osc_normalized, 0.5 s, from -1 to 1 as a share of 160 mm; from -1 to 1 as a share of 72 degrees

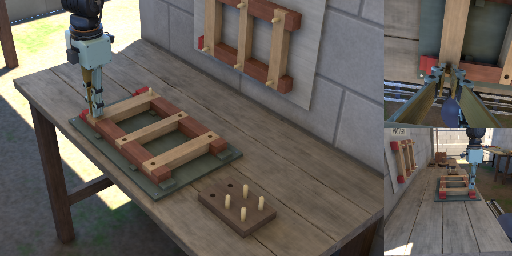R 661 262 878, 0 0 -100, 0 -100 0, 10. Camera 74 -920 1693, 52 64 -57, 78 -63 0

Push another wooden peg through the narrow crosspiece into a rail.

[-0.002, -0.001, 0.022, 0.000, 0.000, 0.000, 0.60]
